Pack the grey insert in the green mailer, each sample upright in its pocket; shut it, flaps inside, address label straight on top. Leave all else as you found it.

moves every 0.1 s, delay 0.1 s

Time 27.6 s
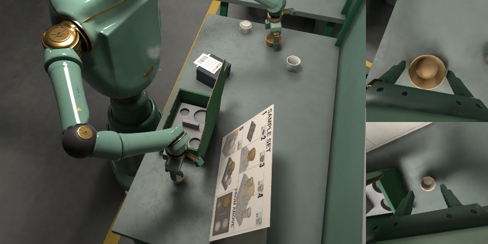C556 R495774377500600500471500404066e435684355 L613787562518598499497500400103e536705569

L500500500500500500472
hold
hold
hold
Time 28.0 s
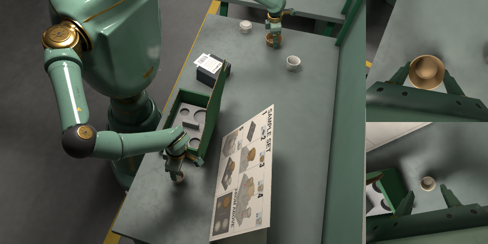C556 R495774377500600500471500404066e435684355 L613787562518598499497500400077e536705569

hold
L500499500500500500497
L500499500500500500496
hold
hold
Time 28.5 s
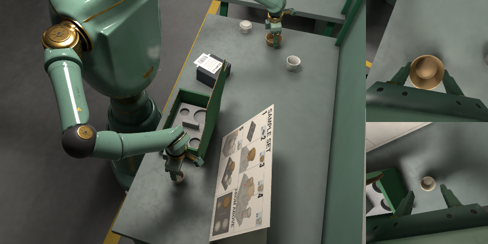C556 R495774377500600500471500404066e435684355 L613787562517598499497500400073e536705569

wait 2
L498487498500501500500
L496474495500503500503
L489468486500509500500
L481469476500515500500
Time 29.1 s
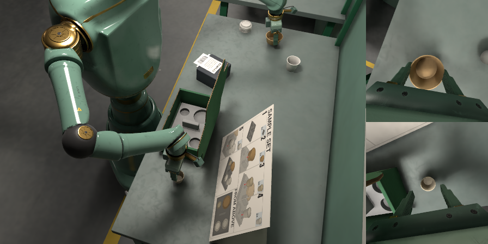C556 R495774377500600500471500404066e435684355 L612780560518598499493500400076e534700575

L473470470499517500500
L467473468499517501500
L462477467500515503500
L458481467502513504500
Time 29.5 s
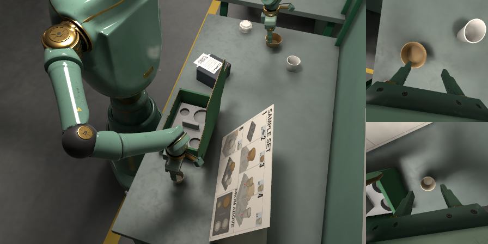C556 R495774377500600500471500404066e435684355 L601769550518598495472500404076e531692583

L456483468502511505500
L456485468502510506500
L455486469502510506500
L455487469502509506500
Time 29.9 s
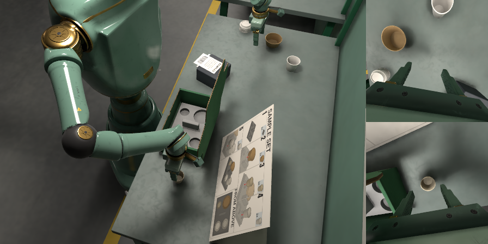C556 R495774377500600500471500404066e435684355 L583762536511599496456502410076e529686587

L455488468502508506500
L455490466502509506500
L457490465502509505500
L458491464502508505500
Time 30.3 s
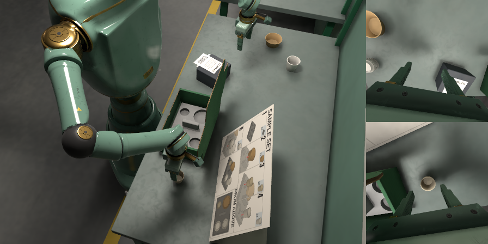C556 R495774377500600500471500404066e435684355 L565757523504600499445501416076e530687586

L459492462501508503500
L461493459500507502500
L464494458499506500500
L466495457497505498500
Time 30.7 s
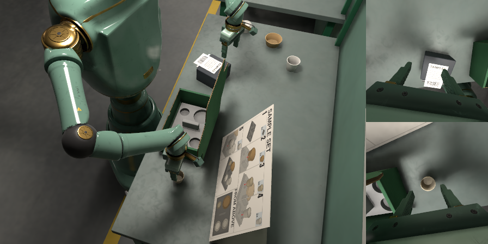C556 R495774377500600500471500404066e435684355 L548754507499600501436500423076e535696577

L467495456496505497500
L468496455496505497500
L469497453497505497500
L471499452497505497500
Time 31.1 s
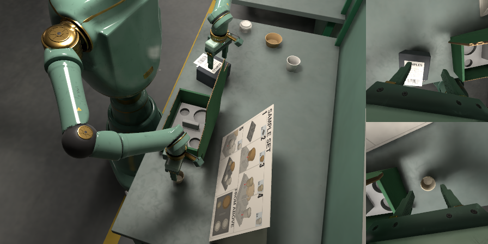C556 R495774377500600500471500404066e435684355 L532752486504600496430500429076e542708556

L473501452496506497500e503520448
L475505452495506496500e497521450
L479510452495507496500e491522452
L484515452496507497500e486523457
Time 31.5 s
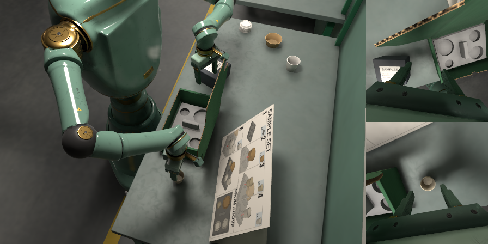C556 R495774377500600500471500404066e435684355 L522753467508599491425500434076e542714539

L493524456497508499500
L501531463498508499500
L507529475499507499500
L509522487499505500500
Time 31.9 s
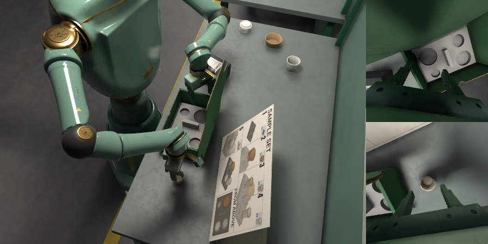C556 R495774377500600500471500404066e435684355 L519763448510599486418500443076e535723523

L506513496
L503505500
hold
hold
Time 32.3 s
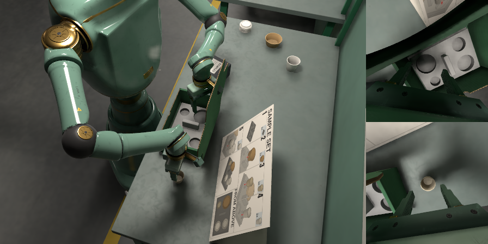C556 R495774377500600500471500404066e435684355 L521769445509599485415500447076e533726522

L500494512500495500507
L500488526500490500522
L504485539500486500500
L508486548501482500505
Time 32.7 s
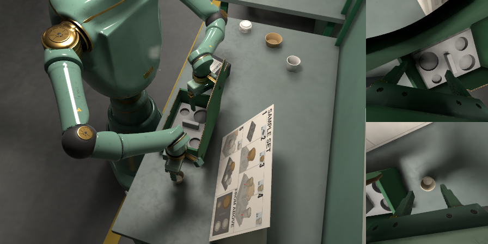C556 R495774377500600500471500404066e435684355 L521766450510598486419500441098e534725526

L514491552501481500500
L519497553501481501500e501487553
L524502552501481501500
L528506551501482500500
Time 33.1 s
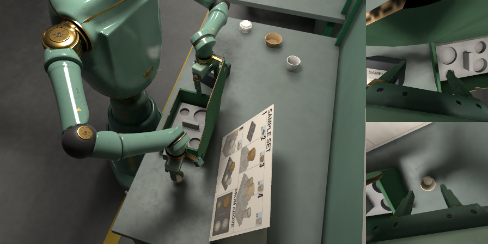C556 R495774377500600500471500404066e435684355 L527762471513598489438500422103e537720546

L531508549501483500500
L532510547501484500500
L534511545500484500500
L535510544500485500500
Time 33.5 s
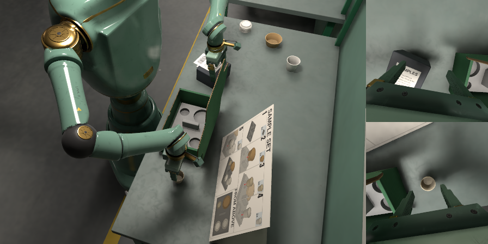C556 R495774377500600500471500404066e435684355 L539766491515599493460500408103e534711567

L537507544500485500500
L538505542501485500500
L540503541501488500500
L541501539500490499500
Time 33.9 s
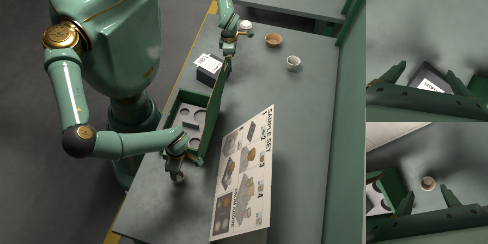C556 R495774377500600500471500404066e435684355 L555769510516599497481500402103e530699580

L542499538500492499500
L543498537500493499500
L544496536500493499500
L544494534500493499500
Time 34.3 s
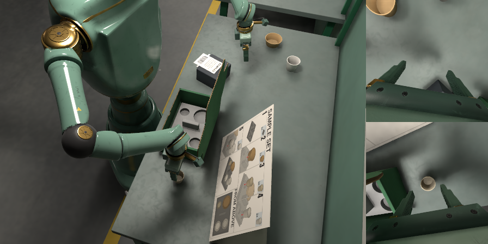C556 R495774377500600500471500404066e435684355 L573769526516599499494500400103e529691585

L545493533500493499500
L545494533501493500500
L544496534501492500500
L542499535500491499500
